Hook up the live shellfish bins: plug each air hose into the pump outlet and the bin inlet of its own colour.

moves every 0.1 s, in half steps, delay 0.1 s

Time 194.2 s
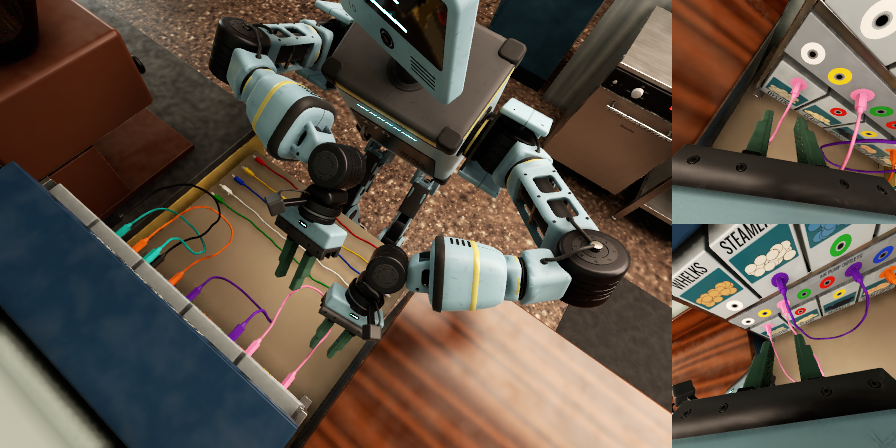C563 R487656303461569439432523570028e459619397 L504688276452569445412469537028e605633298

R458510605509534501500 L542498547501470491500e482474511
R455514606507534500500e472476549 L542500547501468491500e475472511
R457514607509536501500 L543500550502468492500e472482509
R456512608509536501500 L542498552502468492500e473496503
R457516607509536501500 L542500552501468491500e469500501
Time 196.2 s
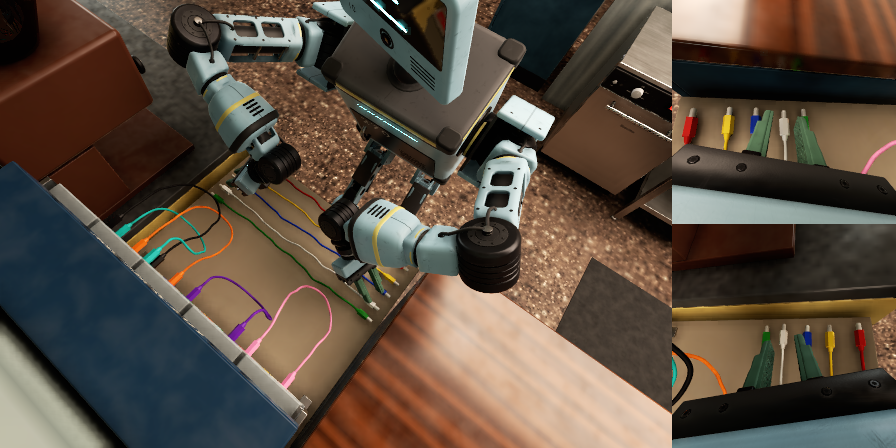C563 R441712382438572531547502588028e431640418 L533718306546572448427497432028e567642304

R450530467504522500500 L475508467500480496500
R464512466503516499500 L482502476501486498500
R480504475501510498500 L490500485501492498500
R492500486500504500500 L494498494
hold
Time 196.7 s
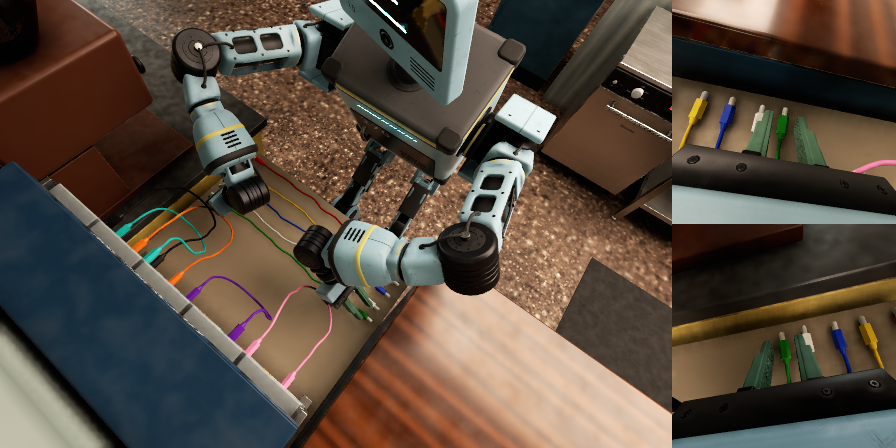C563 R431718376445571543561500579028e432645414 L528720300555571456438500422028e563645305

L500500500500500500500
R500498500
hold
hold
R500506500 L500504500
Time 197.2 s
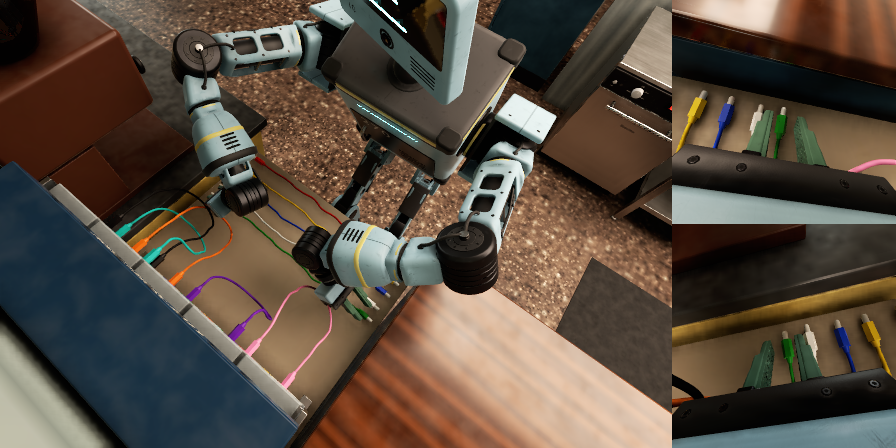C563 R431718375444571543561500579028e432645414 L527720300555571456438500422028e563645305

R500512500 L500510500
R500518500 L500518500
R500520500 L500522500
R500520500 L500520500
R500516500 L500514500
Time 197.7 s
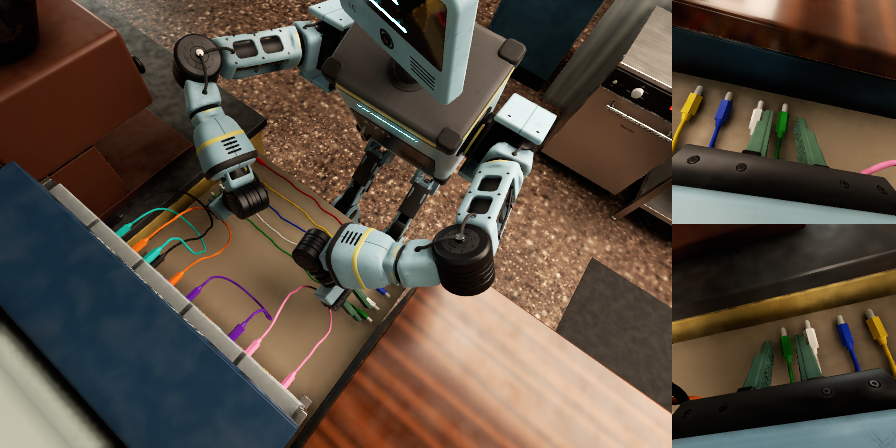C563 R431723375444571543561500579028e432647413 L527724300555571456438500422028e562648305

R502510501 L500510500
R502506501 L500508500
R500504500
hold
hold
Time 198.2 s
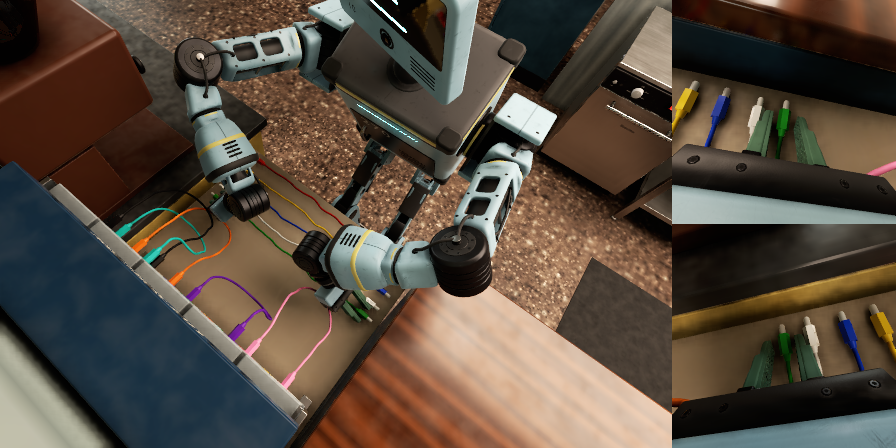C563 R431724375444571543561500579028e432648412 L527726300555571456438500422028e562649305

R500500500500500500472 L500500500500500500472
hold
hold
hold
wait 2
R503484502500498500500e503482502 L501484503499502502500
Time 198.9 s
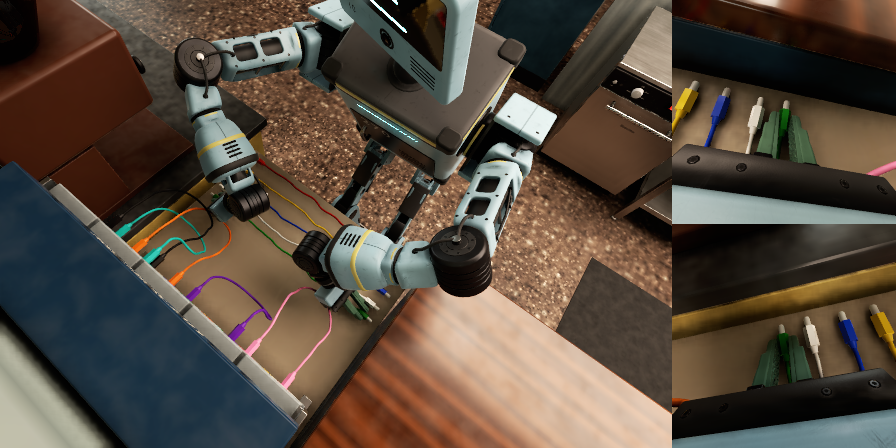C563 R431724375444571543561500579014e432648412 L527726300555571456438500422014e562649305

R507466504500494500500 L502466508499506502500
R518442508497486501500 L507442520500514504500
R530426515496480500500 L509426533499522506500
R540422519494474499500 L509422544498530508500e524418514
R547428518496470500500 L506428550500534507500e520408525
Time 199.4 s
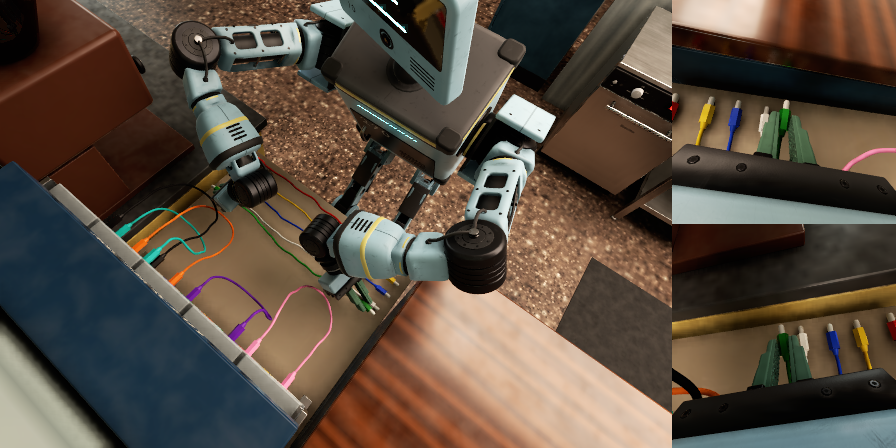C563 R436711378439572534551502586014e432637419 L529712305546572448428496431014e568635306

R546430504496468500500 L495428545500536507500
R539428488494468499500 L483426534499536509500
R532426477494468499500 L475424520499534509500
R528424472496468500500 L470422513499534509500
R524426470496468500500e516456521 L465422508498536508500
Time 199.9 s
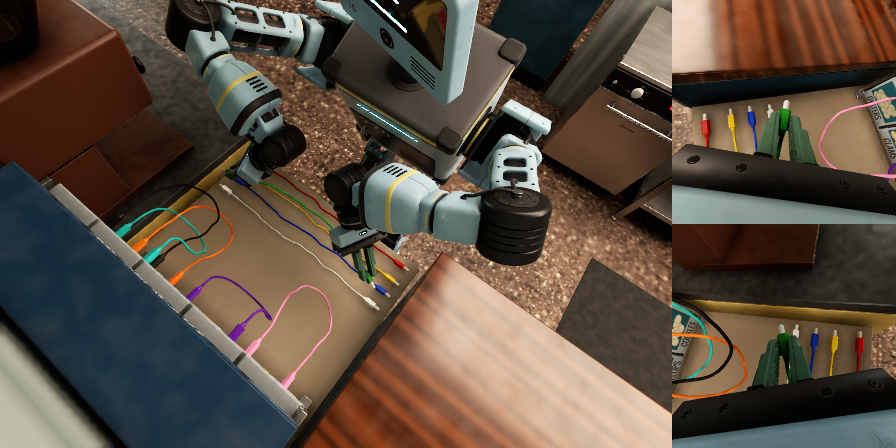C563 R447692376433573511523507597014e435625424 L526692314520574436410489459014e575619311

R522426466494468499500e514460524 L463424504497536510500e537474503
R517428463493468500500e508468526 L461426500498536511500e539480500
R512432459493468500500e508474523 L456430496499536509500e538482499
R508438449494468499500e505480519 L449436489499536509500e532486500
R503444442494468499500 L442442485499536509500e527502490
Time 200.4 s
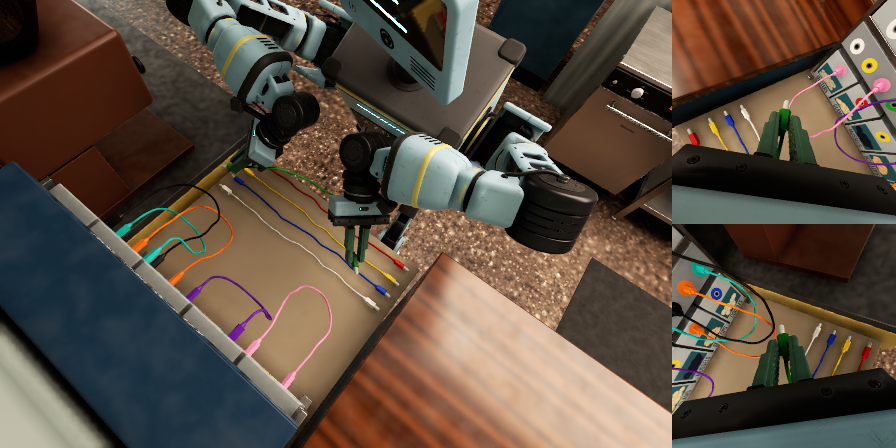C563 R452672367433573487493511599014e438616430 L515672315491574433402481492014e584613311

R500452433493466500500 L435450481498536511500e515520481
R496460426493466500500e491514495 L431460476498536511500e506538473
R495470421494468499500e486530485 L425470470499538509500e500538477
R491480416494468499500 L420482467499538509500
R491488412493468500500 L420496463497536510500
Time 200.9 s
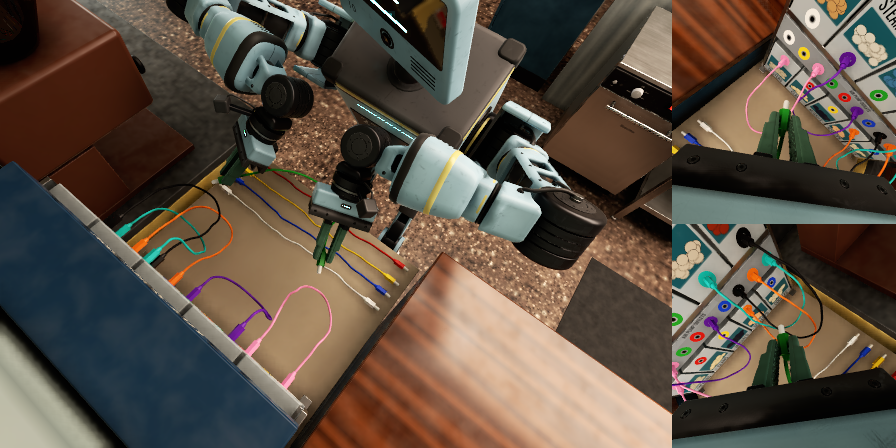C563 R452661347441572464464516592014e436620427 L496660309463571440407472525014e586621306

R493492408491468499500 L422512459497536510500
R496496403491466499500 L429534455498536511500
R497498397493466500500 L436552451499534509500
R503502391493466500500 L438562455500528507500
R508506389492466498500 L439564462500520504500
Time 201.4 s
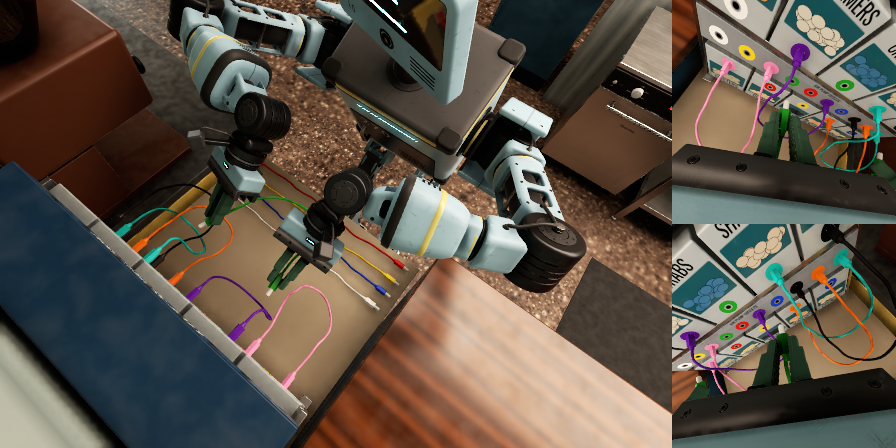C563 R451659321455570444438521575013e437626418 L477667297440566454422466553014e584634300

R505512399494472499500e516524452 L444560465e467536497
R500516417496478500500 L454554467499504502500e464526502
R497518445496486500500 L468540475e474524501
R496518470496492500500 L481526485e484520500
R498510487 L491510495e493508500
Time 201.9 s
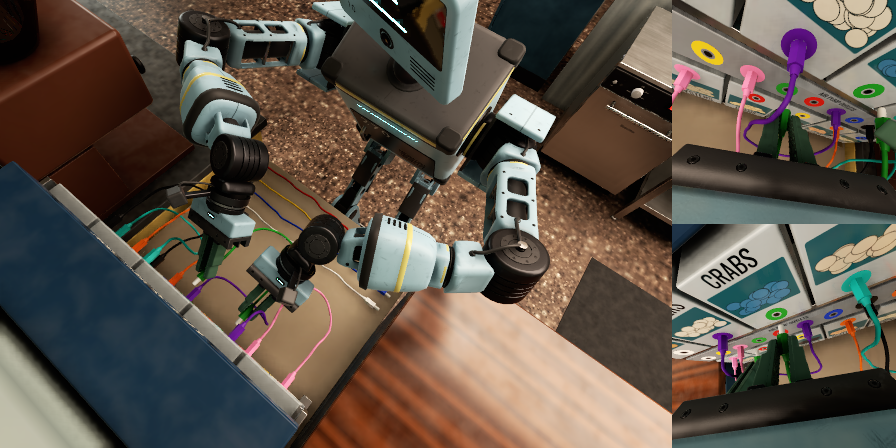C563 R451662300468567433424524560013e440632408 L465680288436564458427465558014e577642300

R499506497 L498506499e495500501
hold
hold
hold
hold
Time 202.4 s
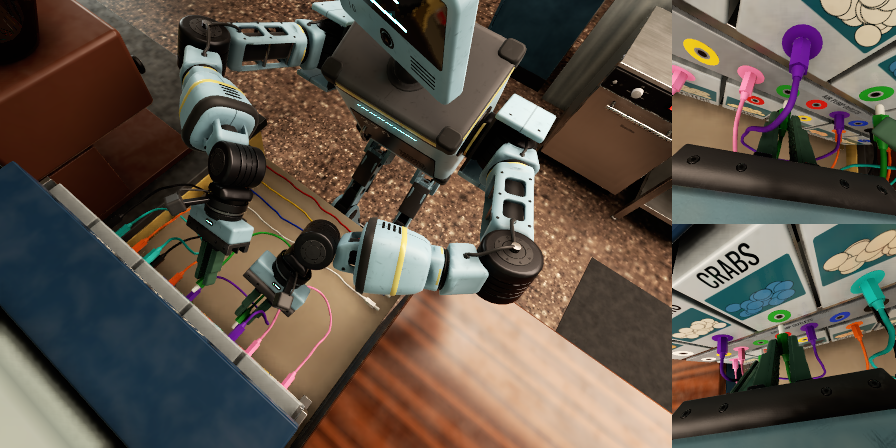C563 R451663299469567432423524559013e440633408 L464681288436564458427465558014e576642300

hold
hold
R498500496504498498500 L498500496
R496500491505496496500 L494500490502502501500
R493500489505498496500 L491500488
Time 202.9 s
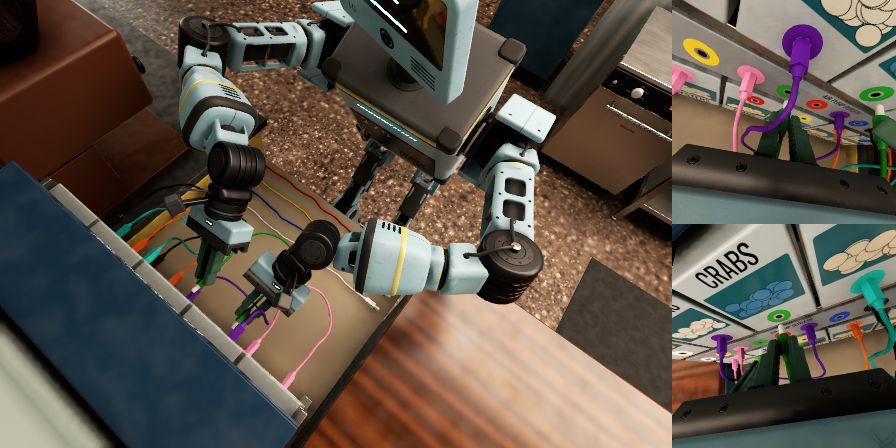C563 R450663298470568433423524559013e440633407 L464681287436564459427464558014e576642300

R491500488 L493500489
R491500488 L493500492
R491500488 L492500491
R487502486499500502500 L488500484
R484504484 L487502479497500501500
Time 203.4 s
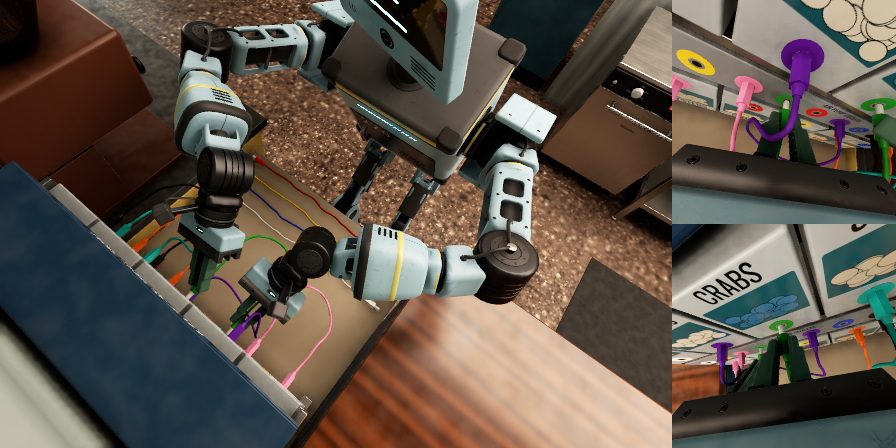C563 R448663295472570434423524559012e442634405 L462681284435564459427464558014e574643301

R478506478499502502500 L485504473497498501500
R473508475496504502500 L482506467
R469510473 L482508467496496502500
R466510471 L480508463
R465512468 L479508460
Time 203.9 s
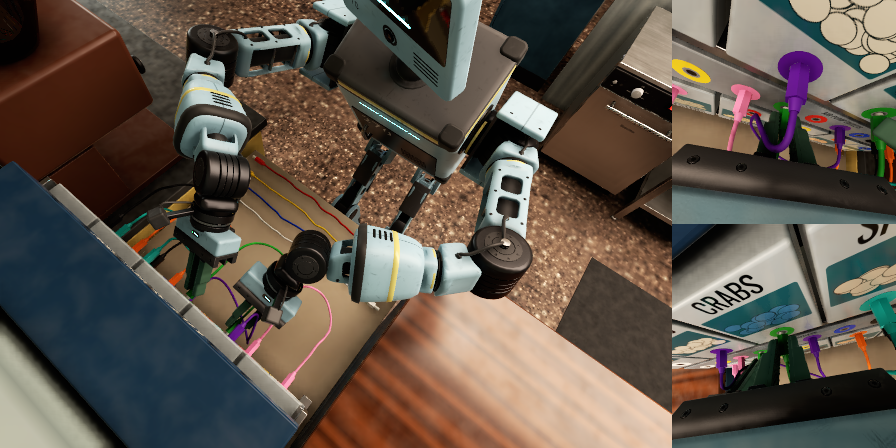C563 R447663293471570434423524559012e443636403 L460681282435564459427464558014e572644302

R466512471 L481508461
R466512471495504504500 L481508461
R468512475 L482508464
R479508484495502504500 L490504478498498503500
R492504493497502501500 L498500492499498502500
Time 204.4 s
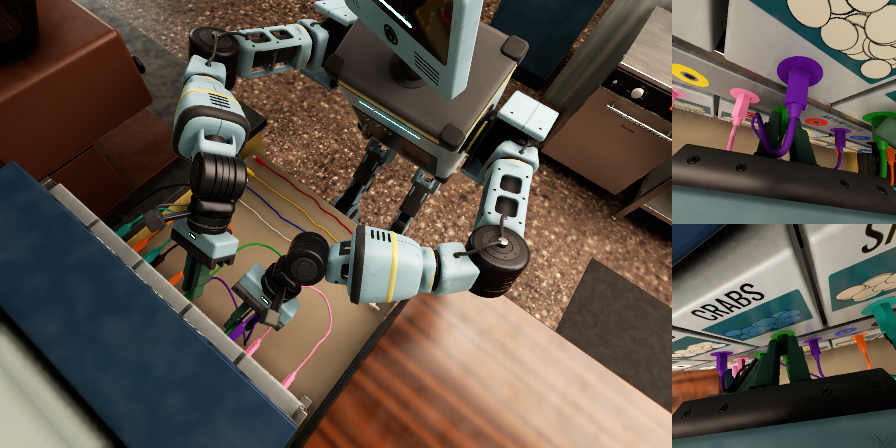C563 R446663293472570435423524559012e443636402 L460681282435565459427464559014e572645301

R500502500 L500500500499500502500
R503500502499500502500 L502498504
R503500502 L501498505500500500500
hold
hold
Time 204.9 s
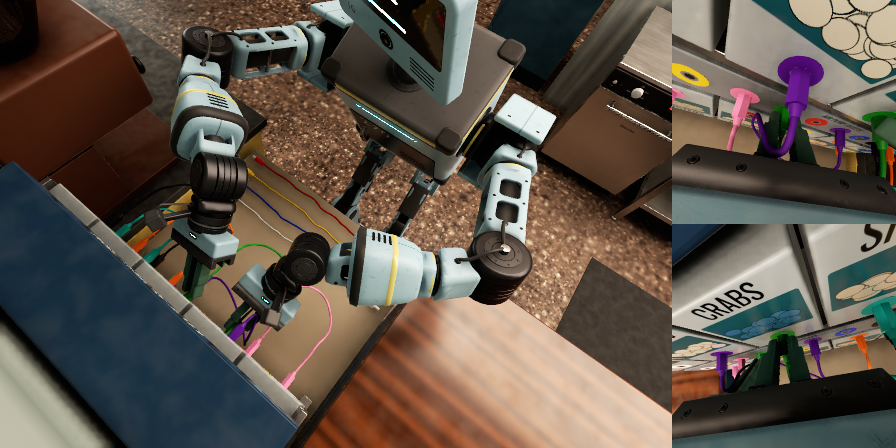C563 R446663293471570434423524559012e442635404 L460681282435564459427464558014e573644301

R503500502500500500510 L501498505500500500514
R503500502500500500508
hold
R501498503
R501500503
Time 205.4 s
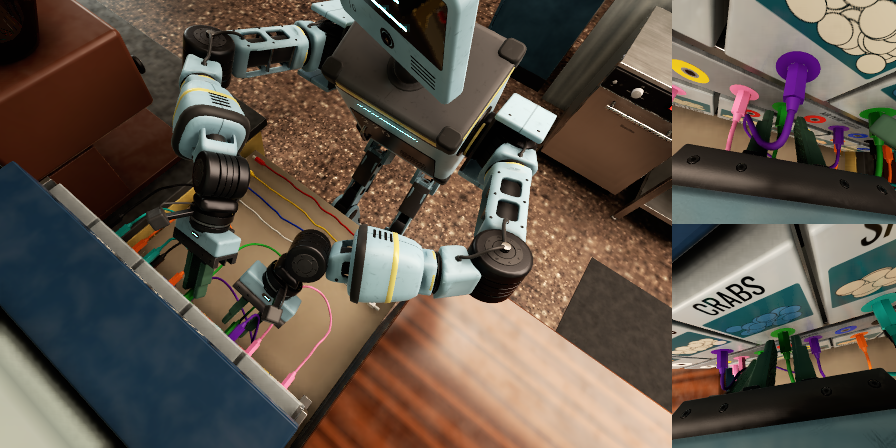C563 R447663294471570434423524559020e442635404 L460681283435564459427464558028e573644301

R507504508497500501500
R516508516496502502500
R520510518496502502500
R516510516496502502500
R508508509
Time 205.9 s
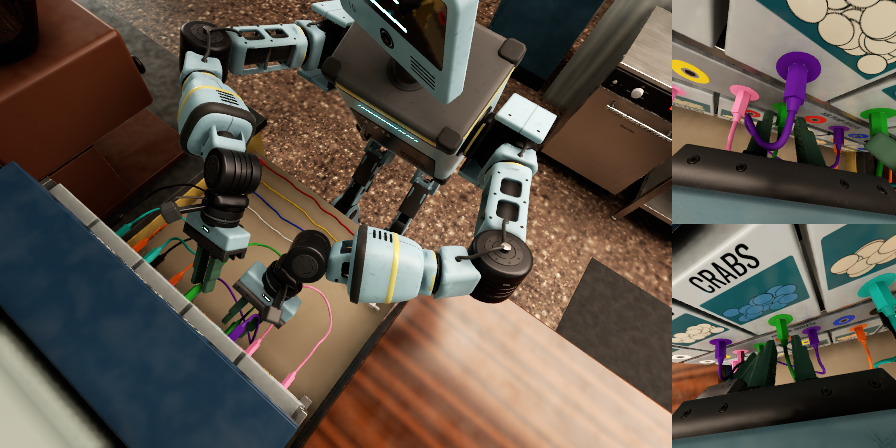C563 R450665297470567432423524559020e440634407 L460681283435564459427464558028e573644301

hold
hold
R500500500500500500480
hold
hold
hold
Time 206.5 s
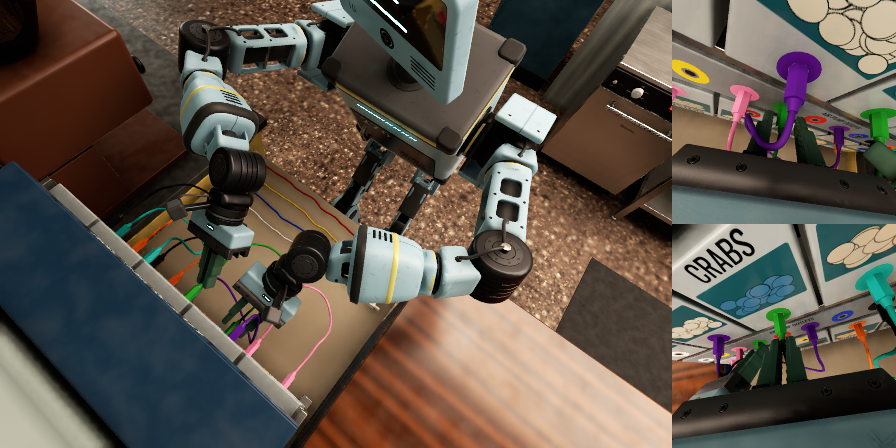C563 R451666298469567432423524559006e440634407 L460681283435564459427464558028e573644301

hold
R496502495
R491502492499500502500
R481504485498502503500
R474506478 L499502497
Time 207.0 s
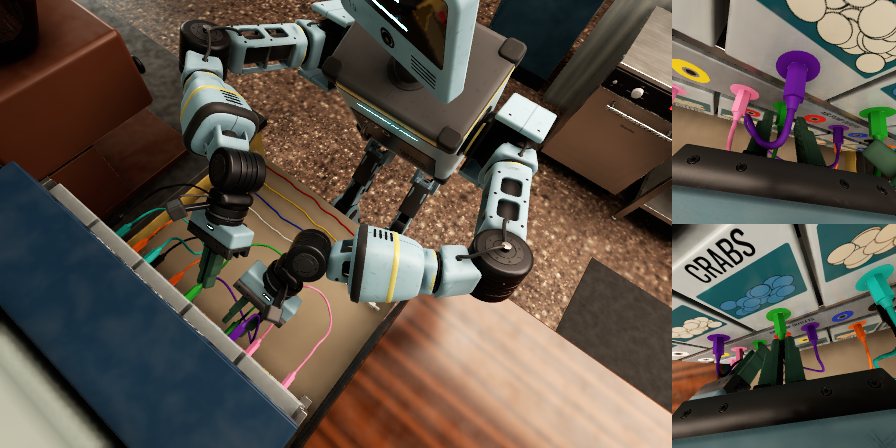C563 R451666298469567432423524559005e440635407 L460680283435564459427464558028e573644301

R468508475496504502500
R463508472495504504500
hold
R465508473
R475506479496502502500
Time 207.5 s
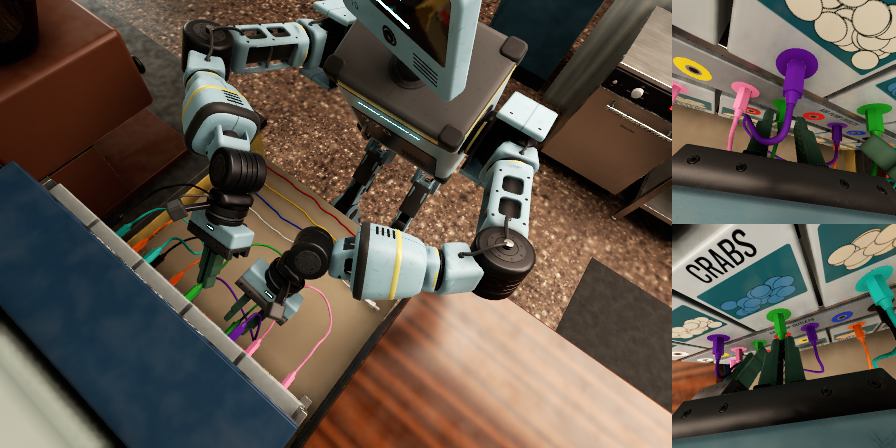C563 R451665298469567433423523559005e441635406 L461680284435564459427464559028e573644301

R485504487497502501500
R492502491498502499500
R495502493498500499523
R497502494
R500504496500500500500
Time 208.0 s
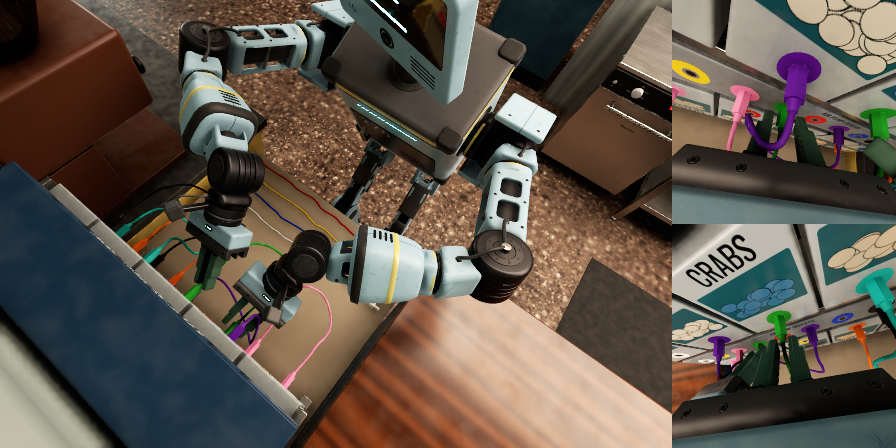C563 R450666297469567432423524559027e440635406 L460681282435564459427464558028e573644301

hold
hold
hold
hold
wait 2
R503490511 L507490508
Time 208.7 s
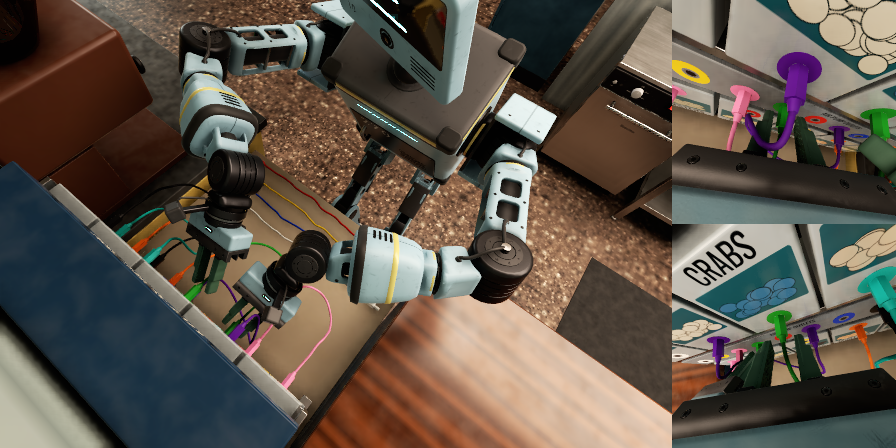C563 R450666297469567432423524559028e440635406 L460681283435564459427464558028e573644301

R508478526500502500500e496478519 L518478517
R513462549502506501500 L534456533
R512458571503512499500 L545440547
R505472591504522500500 L551432552
R495492601507532500500 L552434553501498498500e540448507
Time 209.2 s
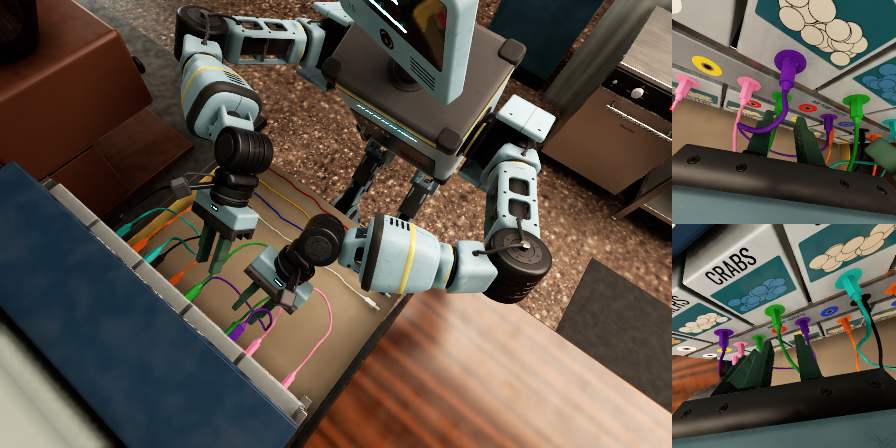C563 R453658309465567435427524564028e438627416 L468671291435564459428464559028e582636300

R492506602509536501500 L553436556502488497500e527446513
R497510597509536501500 L555444557501480494500e514446520
R499512590507534500500 L560462553500472493500
R500512583507534500500 L568478542501466491500
R501510579507532500500 L573494533502462489500
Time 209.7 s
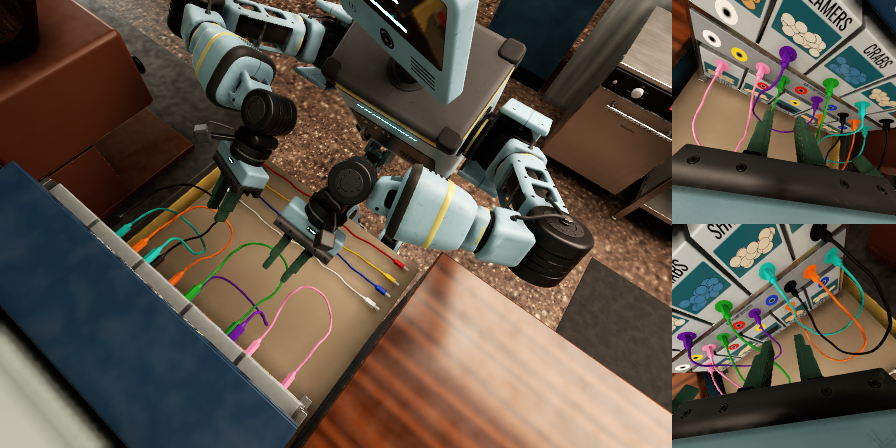C563 R452660335447570453451520585028e436622425 L484657305445567450418467546028e586623305

R503510575509532501500e505480515 L577506526502462489500
R503510575509532501500e506480513 L577512523502462489500
R505510575507532500500e505484512 L575512522503464490500
R504516574507530500500 L575516522503464490500
R500520572506530501500 L574522520502462489500
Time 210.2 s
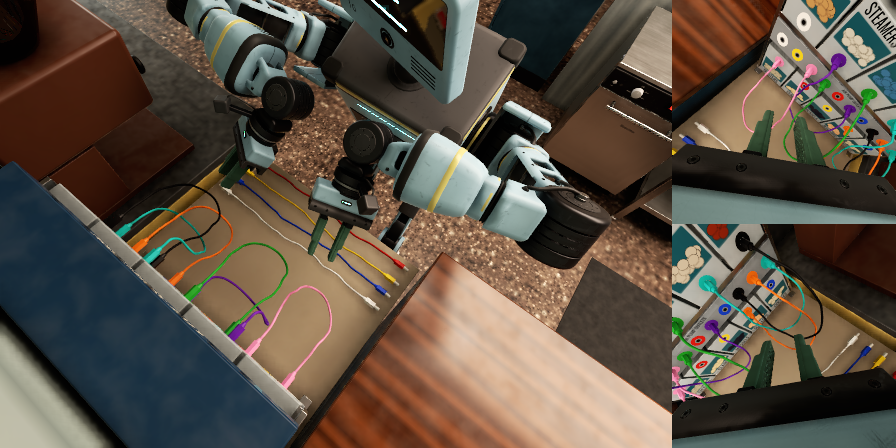C563 R452663355436572474477515596028e437618429 L504659312470572437405474515028e588616308

R494530566506532501500 L570534515502462489500
R488542560507532500500 L564544509502462489500
R481554549507530500500 L555558501502464489500e484506500
R477562540507530500500 L543568493502464489500
R475568532507530500500 L532574488502464489500
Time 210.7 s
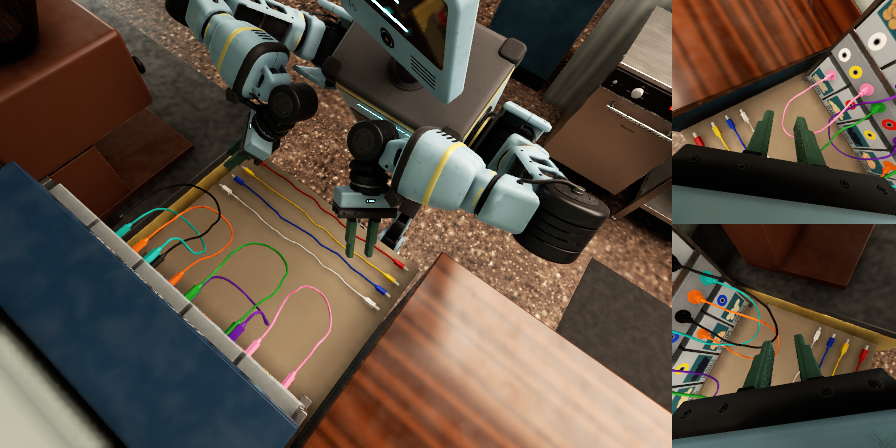C563 R449673371432573497505510599028e434622429 L521671314500574433403483481028e584618308

R473570523506530501500e497516485 L525576484502464489500
R471570522506530501500e505504484 L523578483502464489500e464518502
R473568523506530501500e498516483 L522578485501464491500e464512507
R473568523504530500500e489532482 L520574486501464491500e466526499
R474572522505530499500e488542481 L520578486502464492500e464532498
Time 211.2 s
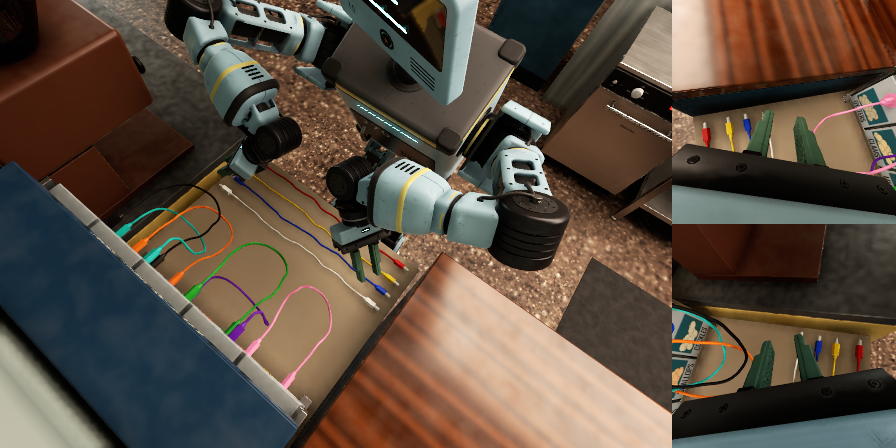C563 R442692378434572520533504594028e433628424 L528691310529574439414492450028e574625308

R477572517505530499500e489544480 L518580485502464492500e461528503
R481574517506530501500e492546477 L516580488501466491500e462540499
R488574514504526500500 L511578493502470492500e467554493
R493572508504520500500 L509574496501476494500e472554493
R496554502502514501500 L504554498500484496500
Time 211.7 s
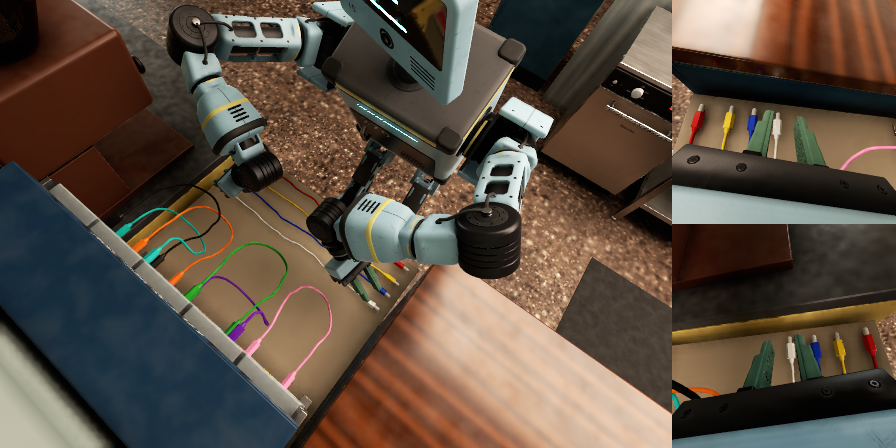C563 R436712382442571540557500582028e431640418 L532713307552572453434499425028e565636307

R499534502500508500500 L502536501501492498500
R501514503 L501516503
hold
hold
hold
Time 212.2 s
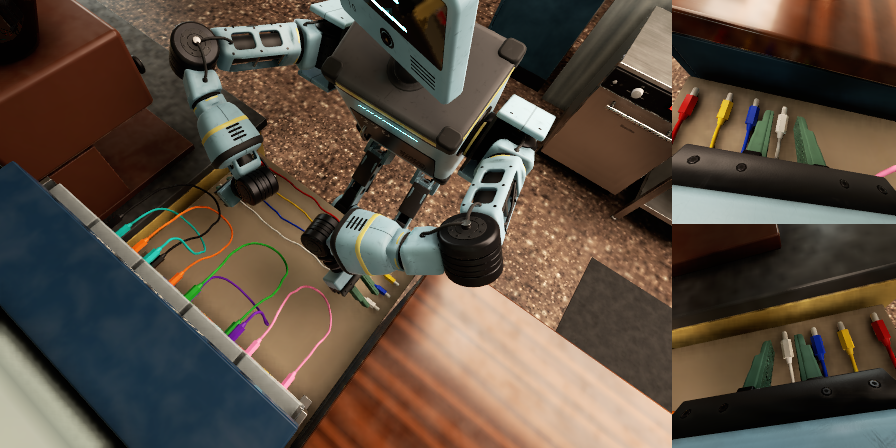C563 R436718383444571543561500579028e431643417 L532720307555571457438500422028e563640307

hold
hold
L498500499
hold
L498500499
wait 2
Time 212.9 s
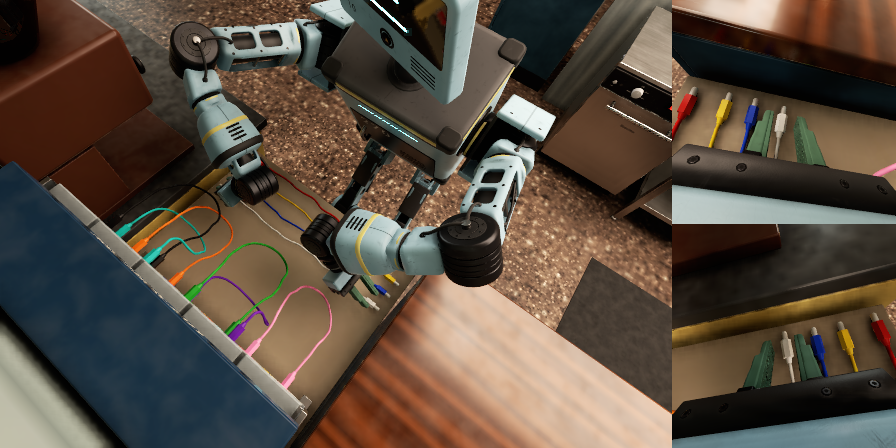C563 R436718383444571543561500579028e431643417 L532719307555571456438500422028e563640307

R500506500 L500504500
R501512498 L502510501
R501518498 L502518501
R500520500502502501500 L500520500498500499500
R502520501 L500520500
R500516500500500500500 L500516500
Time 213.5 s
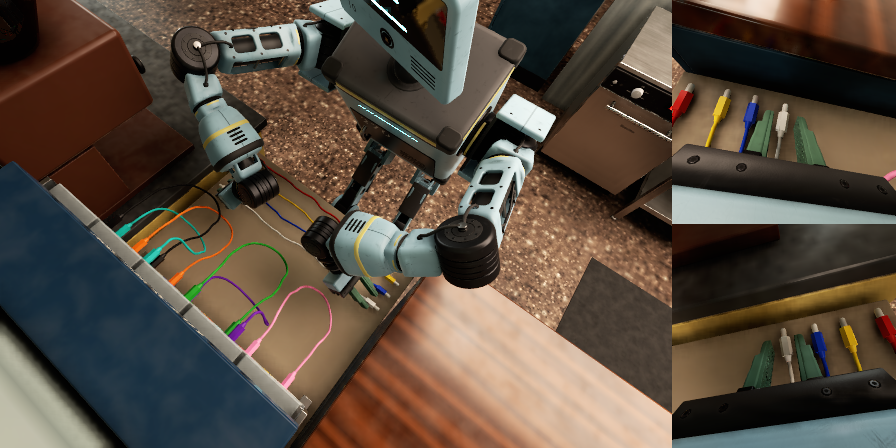C563 R436722383444570544561500579028e431646415 L532723307556570456438500422028e561643307

R500512500 L500510500
R499506502 L500506500
hold
R500500500
R500500500500500500472 L500500500500500500472
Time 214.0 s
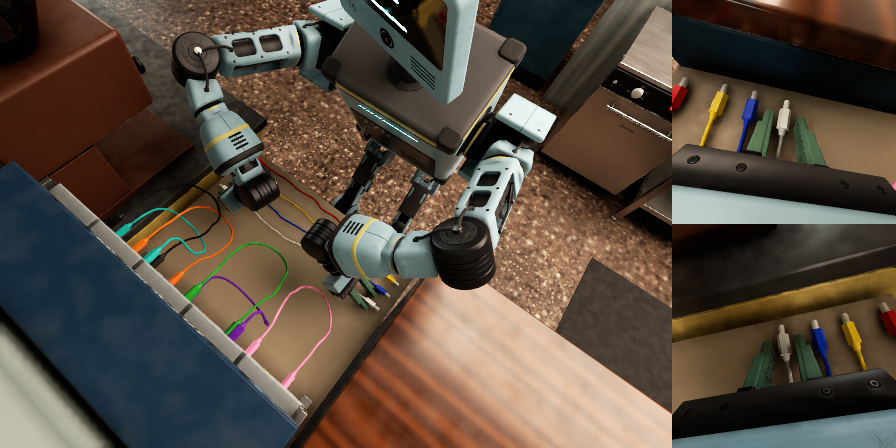C563 R436724383444570544561500579028e431647415 L532725307556570456438500422028e561644307

hold
hold
hold
hold
hold
R502486497498498499500 L498492499501502503500
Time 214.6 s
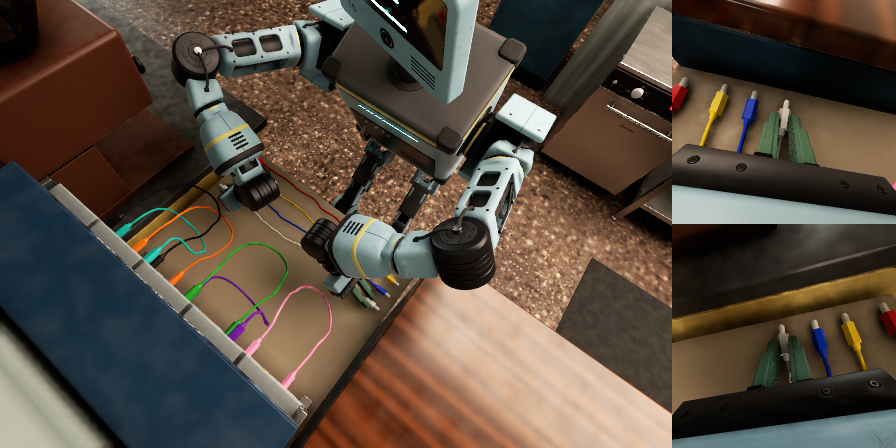C563 R436724383444571544561500579014e431647415 L532725307556570456438500422014e561644307

R507466492498496499500 L497480501500504504500
R520440481494490499500 L497462501499510506500
R537424468489482498500 L497450501498516511500
R550416457487476499500 L498442499499524518500
R557416450485472498500e526442492 L499440497499528522500
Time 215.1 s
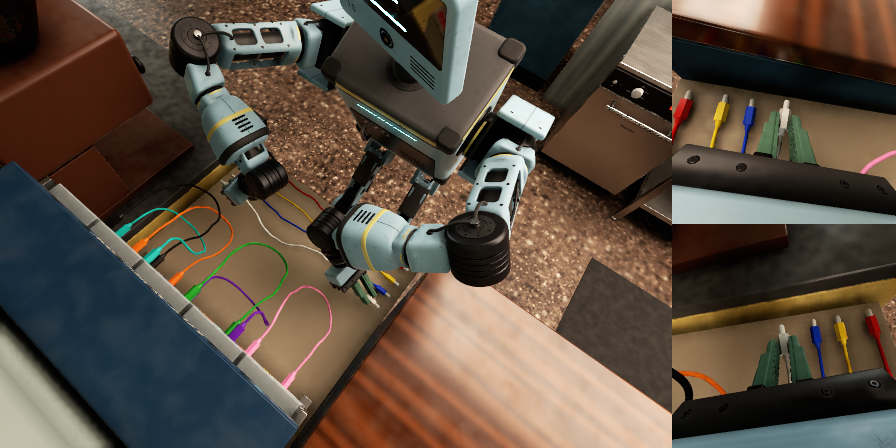C563 R443708377440574531551505586014e433637416 L531715307543575449429493430014e568635306

R559418446483468497500 L499438497499530522500
R561420445480468498500 L499438497497530521500
R561422445480468498500 L499438495496530523500e572454500
R561422445481468496500 L497438494498532524500e580474493
R562422444481468496500 L493440489498532524500e585498484
